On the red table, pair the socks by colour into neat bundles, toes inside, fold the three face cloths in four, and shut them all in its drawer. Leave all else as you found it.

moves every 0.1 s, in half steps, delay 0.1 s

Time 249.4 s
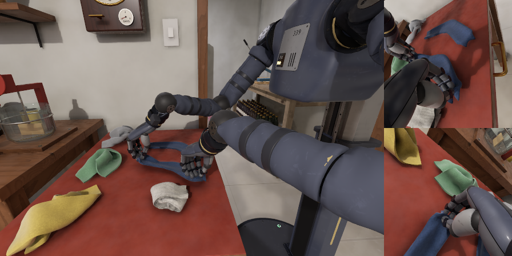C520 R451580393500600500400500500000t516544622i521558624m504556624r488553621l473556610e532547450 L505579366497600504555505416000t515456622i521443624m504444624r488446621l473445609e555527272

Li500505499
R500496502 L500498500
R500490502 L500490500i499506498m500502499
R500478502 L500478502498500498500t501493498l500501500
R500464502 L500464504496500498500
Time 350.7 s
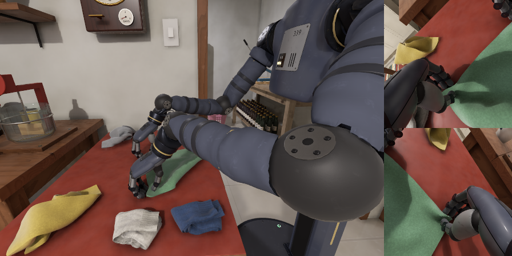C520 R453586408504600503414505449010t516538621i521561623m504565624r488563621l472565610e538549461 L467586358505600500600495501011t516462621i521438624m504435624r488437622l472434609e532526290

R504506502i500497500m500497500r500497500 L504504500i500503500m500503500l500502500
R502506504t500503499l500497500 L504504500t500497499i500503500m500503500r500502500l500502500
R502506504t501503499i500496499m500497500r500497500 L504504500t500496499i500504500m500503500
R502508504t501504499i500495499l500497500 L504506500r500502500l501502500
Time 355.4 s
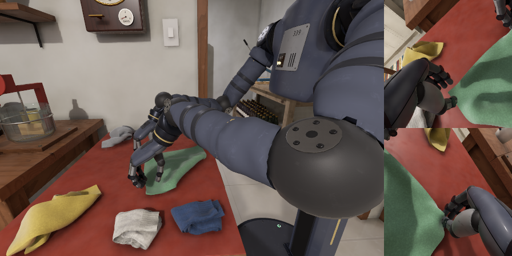C520 R453584408505600503414505449001t515542622i521558625m504558625r488554621l472557609e537549461 L468578359505600500600495501027t515474624i521432626m504432625r488432622l472430609e531524289

R500498498t500488502i500506500m500505500r500508500l500508500 L502502502t501503500i500497500m500497500r500497500l500497500
R500498498t500488501i500509500m500507500r500509500l500509500
R500496498t500496500i500503500m500502500r500504500l501503500 Lt500503500i500497500m500497500r500497500l500497500
R500496498t500494500i500506500m500506500r500507500l501506500
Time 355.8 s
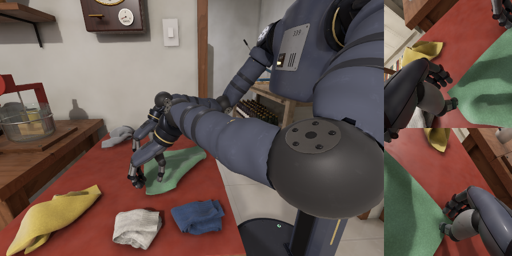C520 R453584408505600503414505449023t515528624i521566625m504566625r487565621l472568609e537549461 L468578359505600500600495501033t515477624i521429626m504429625r488428622l472427609e531524289

R500494498t500497500m500504500r500504500 Lt500503500i500497500m500498500r500498500l500497500
R502494500t500495500i500505500m500506500r500506500l500506500
R502492500 Lt500503500i500498500m500498500r500498500l500498500
R502492500t500495500i500504500m500504500r500504500l500504500 L502502502t500502500
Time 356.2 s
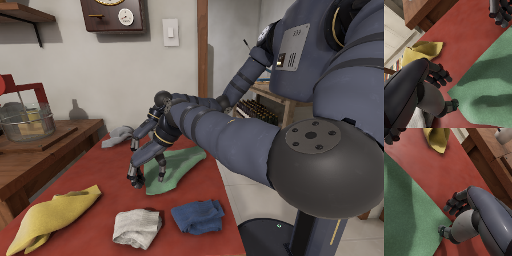C520 R453583407505600503414505449033t515523624i521571625m504571625r487571621l473574609e537549461 L468578359505600500600495501038t515480624i521426626m504427625r488426622l472424609e531524289

R502490498t500496500i500504500m500503500r500503500l500503500 Lt500502500i500498500m500498500r500498500l500498500
R502488498t500496500r500503500l500503500 Li500499500
R502488498t500497500i500503500m500503500r500503500l500503500 Lt500502500i500498500m500498500r500498500l500498500
R504486500l500502500
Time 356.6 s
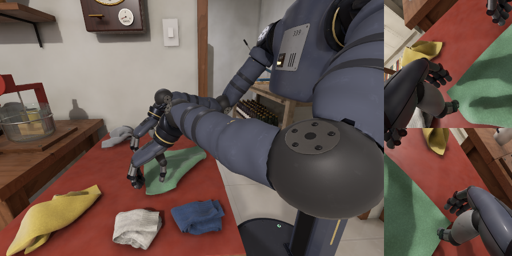C520 R454580407505600503414505449041t515519624i521575625m504575625r487575621l472578609e536548461 L468579359505600500600495501042t515482624i521425626m504425625r488424622l472422609e531524289

R504486500
hold
hold
hold
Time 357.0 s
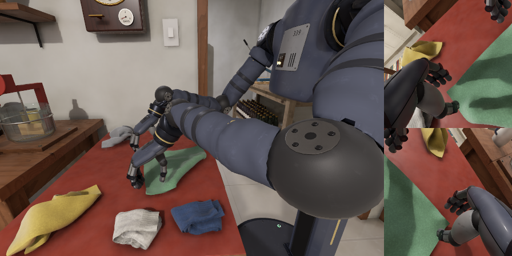C520 R454578407505600503414505449044t515518624i521577625m504577625r487577621l472579609e536548461 L468579359505600500600495501045t515483624i521423626m504423625r488423622l472421610e531524289

R502510496498506502500t500503500i500499500m501499500r500499500l500499500 L492510506500498502500t500499500i500501500m500501500r500501500l500501500
R504520494498512504500t501508500i500497500m501498500 L487520511500498504500
R504528496t500503500i500499500m500499500 L491526511
R502528498t500498500 L496526504
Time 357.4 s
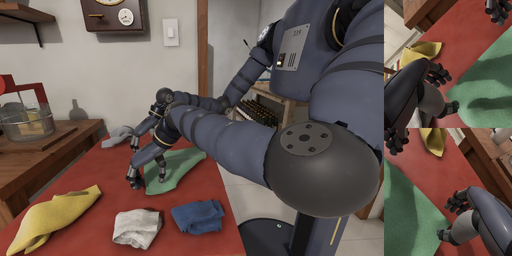C520 R455581406503600502412504453038t515522624i521575625m504576625r487576621l472578609e539550460 L466581361504600500600496502043t515482624i521424626m504424625r488424622l472422609e530526291

R500520500 L498518500
hold
hold
hold
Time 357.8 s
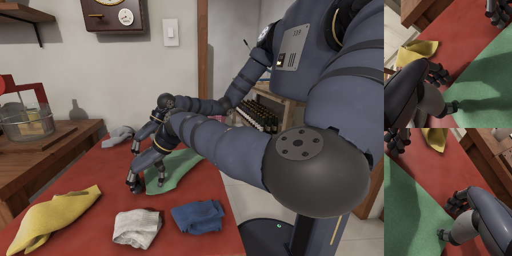C520 R454584406503600502412503454042t515519624i521575625m504576625r487576621l472578609e539550460 L466584361503600500600497502043t515482624i521424626m504424625r488424622l472422609e531527292

R502500500 L502502500
R502504500 L502504500
R500506500 L500506500
R500506502 L500508500
R500506500 L500508500
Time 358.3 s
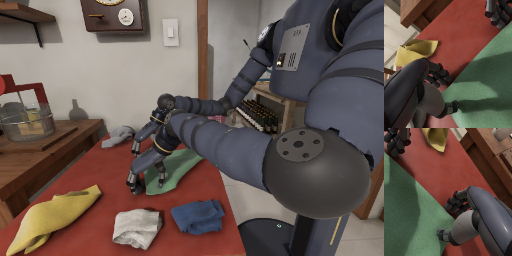C520 R455585406503600502412503454042t515519624i521575625m504576625r487576621l472578609e540551460 L466586361503600500600497502043t515482624i521424626m504424625r488424622l472422609e531528292

R500506500 L502508500
R500506500 L502508500
R500508500
hold
Lt501499501i500501500
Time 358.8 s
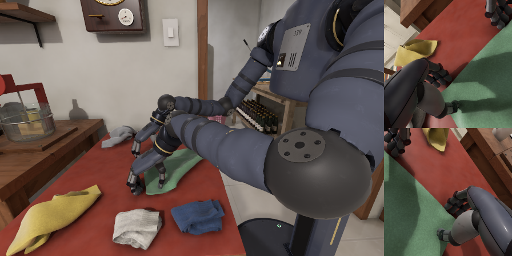C520 R455586406503600502411503454042t515518624i521575625m504575625r487576621l472578609e540551460 L466586361503600500600497502042t515482625i521425626m504424625r488424622l472422609e531528292

hold
L500510500
Ri500500501 Li500501499
Rt501500501
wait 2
Lt502500500i500499501
R500508502t501502500i500499500m500498500r500498500l500498500 Lt501497500r500506500l500505500
R502508502 L502508500t501492499i500502500m500502500
R502506502t501505499i500496499m500499500r500493500l500493500 L504508500t501486497i500505499m500503499
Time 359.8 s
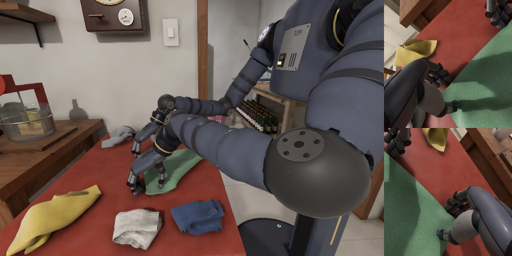C520 R455586406503600501412503454041t515519625i521575626m504575625r487575621l472577609e540551460 L466586361503600500600497502042t514481625i521425625m504424625r488427622l472425610e531528292

R502506502t501513497i500492498m500498499 L504508498t502479495i500510498m500505499l500502500
R502506502t502520496i500488498m500496499r500495500 L502508498m500505499r500502500l500502500
R502506502t502521495i500489498m500495499l500498500 L502506498t502485496i500508499m500506499r500502500l500503500
R502504502t501515496i500492498m500495499r500497500l500497500 L504506500t501491498i500507499m500506499r500504500l501504500
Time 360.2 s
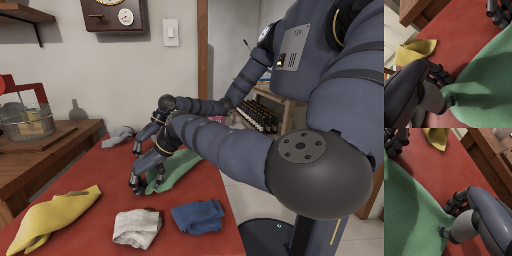C520 R455586406503600502412504454021t516533622i521565624m504571624r487569621l472571609e540551460 L467586361503600500600497502016t516462620i521433624m504429624r488430622l472428610e532528292

R504504502t500510497i500494498m500495499r500496500l500495500 L506506500l501504500
Rt500507498i500494499m500495500r500495500 L506508500t500494499i499507499m500504500r500504500l500504500
R502504502t500507498i499493499l500497500 L506508498i499507499m500504500r500503500l500504500
R502504504t501507498i499492499m500496500r500497500l500498500 L506510498t500494498r500503500
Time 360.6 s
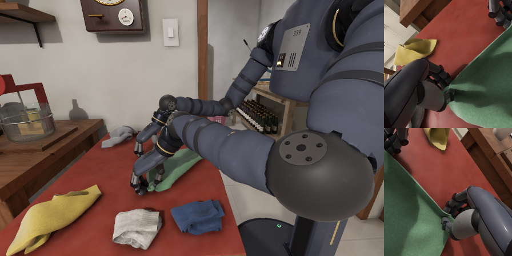C520 R456586406503600501411503454009t516540620i521563624m504566624r487564621l472566609e541551461 L467586361503600500600497502007t517457620i521436624m504435624r488435622l472433610e532528292

R504506504t501508497i499491498m500496499r500497500l500497500 L506510498t500494498i500507499m500504500r500503500l500503500
R504508504t501509497m500496499l501497500 L506510498t500493498i500508499r500503500l500503500
Ri500490497r500498500l501497500 L508510498i500508498m500503499r500503500
R504508504t501509497m501496499r500498500 Lt501492497i500509498m501504499r500503500l500502500
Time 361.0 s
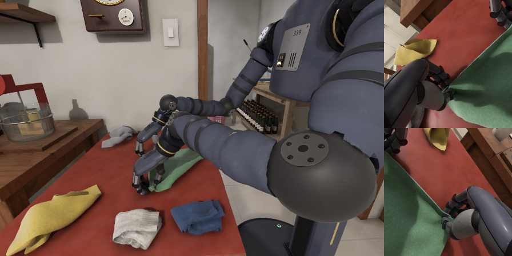C520 R456586407502600501411503454007t516541621i521562624m504564624r487561621l472563609e541551461 L468586361502600501600498502003t516456620i521438624m504438624r488438622l472437610e532528292

R504508506t501509497 L508512498i500509498l500502500
Rt502510497l500499500
R502508506i499491498m500496499r500499500 L508510498t501492497r500501500l500502500
Rt502509497r500499500l500499500 Li499509497m500504499r500501500
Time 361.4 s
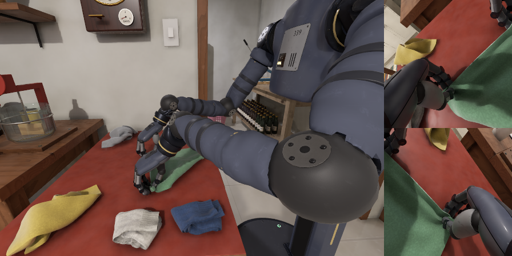C520 R457586407503600501412503453004t515543621i521561624m505563624r487559621l473561609e542552461 L468586361502600501600498502002t517456620i521439625m505439624r488441622l472439610e532529291

R502508504t502509496i499490497r500498500l500498500 L506512498t500491496r500502500
R502508506t502510496i499489497m500495499
hold
Rr500499500l500499500
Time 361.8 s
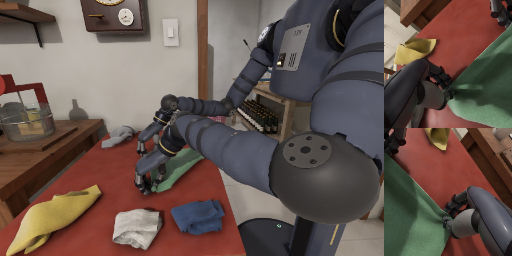C520 R457586407502600501412503453003t515543621i521560625m504562625r487557621l473559609e542552462 L469586362502600501600498502002t516456620i521439624m504439624r488443622l472440610e533529291

R500508504t502511496i499488496m500495498r500499500l500499500
L506510496
Rr500499500l500499500
hold
Ri500488496
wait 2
R500502504 L504506498
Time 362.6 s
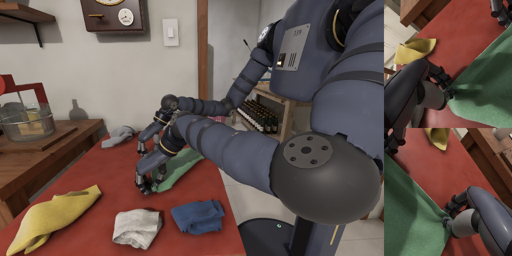C520 R457586407502600501411503454003t515543621i521560625m504561625r487556621l473558609e542552462 L469586361502600500600498502002t516456620i521439624m504439624r488443622l472440610e533529291

R502496504 L504500498
R502484504 L504488498
R502474504t502512495r500499500 L504476496l500501500
R500466504 L502468496m500504499
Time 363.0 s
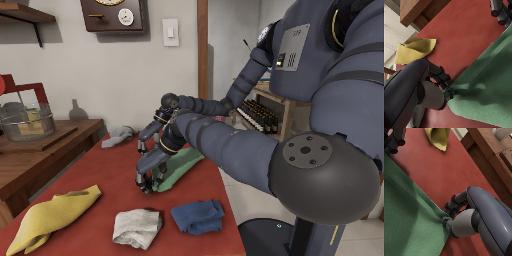C520 R458583407503600501412503453003t515543621i522560625m504561625r487556621l473558609e542551462 L470584361503600500600497502002t517456621i521439625m504440624r488443622l472440610e532528291

R500466504 L502466498
R500474504 L502474498
R500484504 L502484498t501490496i500510497
R500492504 L500492498
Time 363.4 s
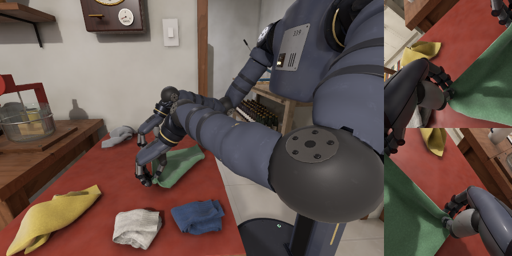C520 R458578407503600501412503453003t515543621i522560625m504561625r487555621l473558609e541551462 L470578361503600500600497502001t517456621i521439625m504440624r488443622l472441610e532526290

Rl500499500
R498498502 L500500498i499510497r500501500
Lm500504499
R498498502 Ll500501500
R500492504500502502500 L502494498t500489496
R502484506 L502486500500500502500i499510497
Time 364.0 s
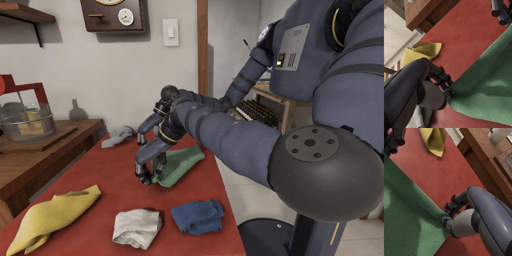C520 R458577407503600501412503453003t515543621i522560625m504561625r487555621l473557609e540551463 L470578361503600500600497502001t517456621i521439625m504441625r488444622l472442610e532526290

R506472508498504504500 L502472502500502506500
R510460507496506506500 L502460504500504508500t500488495i499511496m500505498r500501500l500501500
R514450507496508508500 L504448504498504508500e493482490
R517442509497508510500 L504442506499506510500e491478488
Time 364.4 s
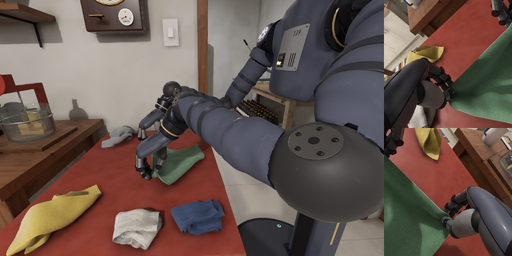C520 R460571408500600499410499457003t515543621i522560625m504561625r487555621l473557609e542551464 L471571362499600500600501500001t517456621i521439625m504441625r488444622l472442610e531524288

R517440509495508510500 L504440508501506512500e493480490
R517440509495508510500 L504440508501506512500e493480490
R517440509497508510500 L504440508501506512500
R514440507497506510500 L504440508501508512500
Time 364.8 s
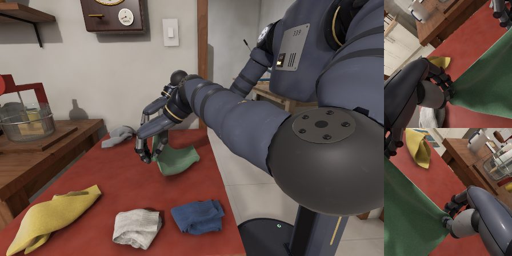C520 R463558410491600496408491462003t515543621i521560625m504561625r487555621l473557609e543551466 L471558364491600501599509495001t517455621i521439625m504441625r488445622l472443609e529519286

R514442507495506512500m500495498 L504442506501508512500
R516442507495506512500 L504440506501506512500
R516440507497506510500 L504440508501506512500
R515440509497508510500 L506440508501506512500
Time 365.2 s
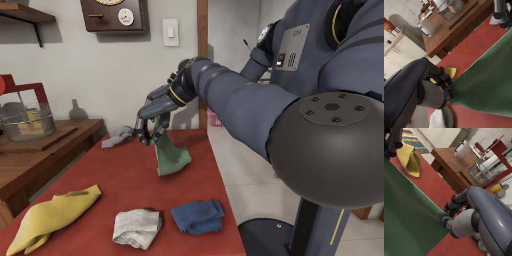C520 R466545411482598494407481467003t515543621i521560625m504561625r487555621l473557609e543551467 L472545365482598502598518491001t517455621i521439625m504441625r488445622l472443609e528516285

R514440507495508512500 L504440508503508512500
R514440507495506512500 L504442508503508512500e494476492
R514440507497506512500 L504442506501506514500e492474492
R515442509497506512500 L504442506501506514500i500512496
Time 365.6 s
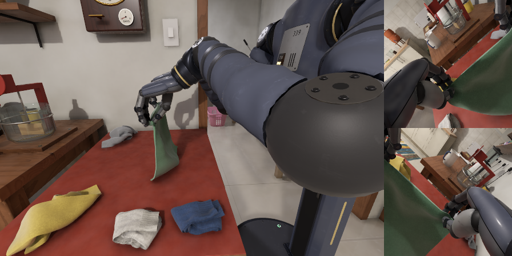C520 R469532413473596492408472472003t515543621i521560625m504562625r487555621l473557609e540549466 L472533367473596504595527486000t517455621i521439625m504441625r488445622l472443609e527511284

R512448507497506512500 L504446506503506512500
R510456507497506510500 L502454506503506510500
R506468506498504508500 L502468504502504508500
R504480504 L502480502502502506500
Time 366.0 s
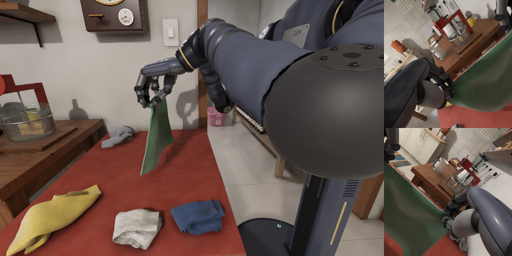C520 R471522414465593491410464477003t515543621i521560625m504562625r487555621l473557609e538548466 L473522368465593507592536482000t518455621i522438625m504441625r488445622l472443609e526509283

R502490500500500502500
hold
R500500500 L500500500
hold
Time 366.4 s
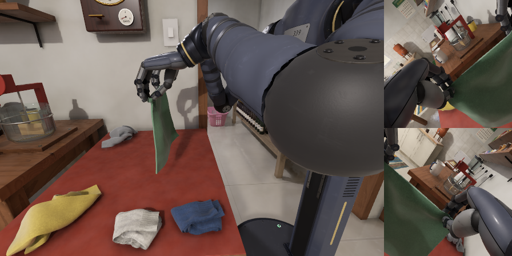C520 R471520415464593491410462478002t515544621i521560625m504562625r487555621l473557609e537548465 L473520368463593508591537482000t518455621i522438625m504441625r488445622l472443609e526508283

hold
hold
hold
hold
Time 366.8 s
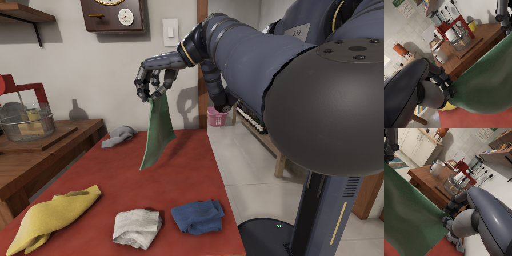C520 R471520415464593491410463478002t515544621i521560625m504562625r487555621l473557609e537548466 L473520368464593508591537482000t518455621i522438625m504441625r488445622l472443609e526508283

hold
hold
hold
hold
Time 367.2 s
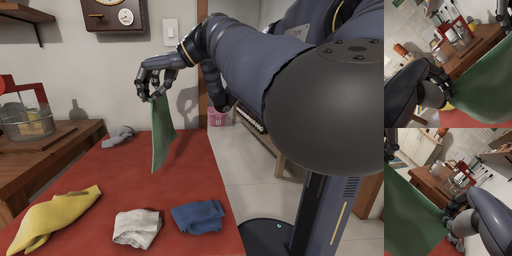C520 R471520415464593491410463478002t515544621i521560625m504562625r487555621l473557609e537548466 L473520368464593508591537482000t518455621i522438625m504441625r488445622l472443609e526508283

R496498502 L494498502
R488496505 L488494507
R478492509 L479490511
R469490514 L469488514498502500500
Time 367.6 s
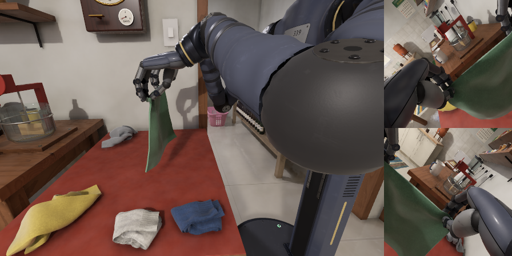C520 R470519415464593491410463477002t515543621i521560625m504562625r487555621l473557609e536547466 L471520369464593508591537482000t518455621i522438625m504441625r488445622l472443609e524508285

R461490516 L459490516
R457492516 L455490518
R457494514 L455492516
R457494512 L457494512e485490515
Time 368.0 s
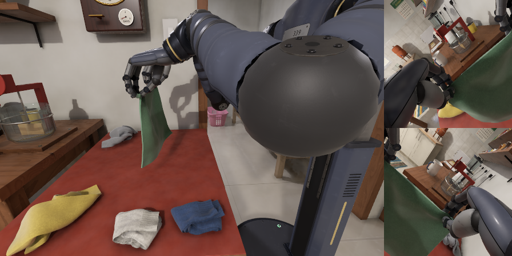C520 R461518419464593491410463477002t515543621i521560625m504562625r487555621l473557609e533544467 L462517373464593507591537481000t518455621i522438625m504441625r488445622l472443609e520507290

R458496508 L458496508
R458498504 L458498504
R456506500 L456506500
R454512499 L454514501
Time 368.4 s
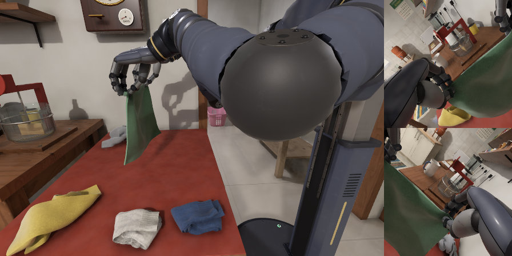C520 R452517420464593491410463477003t515543621i521560625m504562625r487555621l473557609e529541466 L453517374464593507591537481000t518455621i522438625m504441625r488445622l472443609e518505293

R462522498 L462522498
R474530499 L474530497
R494536500 L494534500
R512538501 L512536501
